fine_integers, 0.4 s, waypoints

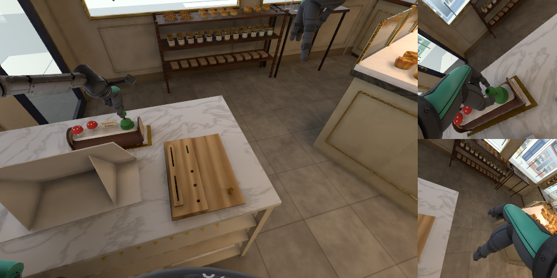R 589 -154 440, 0 0 -100, 100 0 0, 96, tips 15 -12 123, 21 106 124, 4 106 125, -13 107 122, -28 104 102. L 614 415 156, -1 -1 -100, -93 -36 2, 13, tips 15 -27 125, 15 -66 126, 7 -44 69, -10 -41 61, -21 -40 55. Base. Camera 81 9 626, 67 8 -74, 12 -99 0
58861,-15355,44044,22195,22220,33,9600,1494,-1204,12306,2110,10564,12424,395,10632,12533,-1254,10667,12163,-2815,10435,10223,61400,41497,15562,25780,-17720,-122,1339,1498,-2667,12474,1478,-6640,12569,652,-4371,6882,-990,-4090,6101,-2139,-4005,5499,0,0,0

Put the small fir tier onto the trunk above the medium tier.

58846,-15353,44051,22196,22221,34,9600,1492,-1201,12307,2112,10562,12425,393,10631,12533,-1256,10666,12164,-2816,10434,10224,61436,41493,14477,25778,-17726,-112,0,1516,-3243,12367,1538,-6149,12460,640,-4362,6922,-1008,-4053,6142,-2104,-4004,5482,10,-9,-1
